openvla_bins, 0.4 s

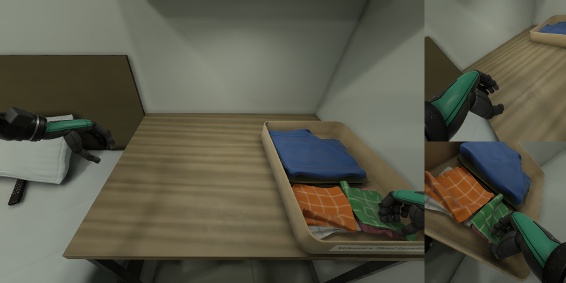R 478 219 435, 0 90 44, 1 -44 90, 23, tips 15 28 125, 21 66 125, 4 66 125, -13 66 122, -28 68 109. L -311 30 472, 34 74 57, -34 67 -66, 36, tips 15 -22 124, 21 -72 125, 4 -72 125, -13 -73 121, -27 -75 109. Base. Head 0 32. Camera 1284, 0 -76 -65

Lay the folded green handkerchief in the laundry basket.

128 119 119 128 128 128 63 128 128 128 128 128 128 128 128 128 128 128 128 128 128 128 128 128 128 128 128 128 95 128 128 128 128 128 128 128 128 128 128 128 128 128 128 128 128 128 128 128 128
